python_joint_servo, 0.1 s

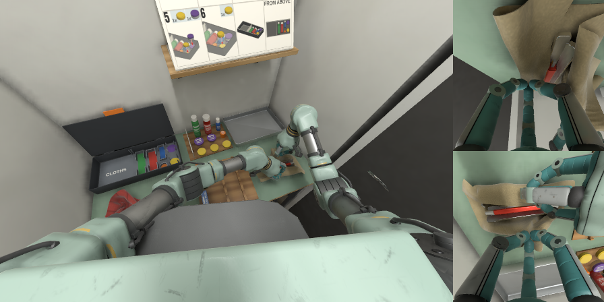R joints 30 22 -10 86 93 -148 5, 502 -303 896, -2 10 -99, 41 91 8, 2, tips 0 -6 147, 7 7 147, -9 6 147. L joints 46 -14 -82 53 71 -48 -69, 432 -298 838, 8 -64 -77, 81 49 -32, 4, tips 0 10 146, 8 -6 147, -9 -5 147. Torso joints 508. Base. Head -5 55. Camera 98 -9 1532, 57 -5 -82, -9 -100 0
right.servo_j([0.526, 0.388, -0.176, 1.503, 1.616, -2.580, 0.083])
right.gripper.move(0.002)
right.move_thumb(0.000, -0.006, 0.147)
right.move_index(0.007, 0.007, 0.147)
right.move_middle(-0.009, 0.006, 0.147)
left.servo_j([0.802, -0.249, -1.428, 0.930, 1.232, -0.831, -1.207])
left.gripper.move(0.004)
left.move_thumb(0.000, 0.010, 0.146)
left.move_index(0.008, -0.006, 0.147)
left.move_middle(-0.009, -0.005, 0.147)
torso.move(0.508)
base.move(0.000, 0.000, 0.000)
head.move(-0.087, 0.959)

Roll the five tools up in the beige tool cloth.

right.servo_j([0.527, 0.389, -0.176, 1.503, 1.617, -2.581, 0.083])
right.gripper.move(0.025)
right.move_thumb(0.000, 0.018, 0.132)
right.move_index(-0.020, -0.012, 0.125)
right.move_middle(0.018, -0.010, 0.126)
left.servo_j([0.802, -0.249, -1.428, 0.928, 1.232, -0.831, -1.208])
left.gripper.move(0.005)
left.move_index(0.008, -0.004, 0.146)
base.move(0.000, 0.000, 0.001)
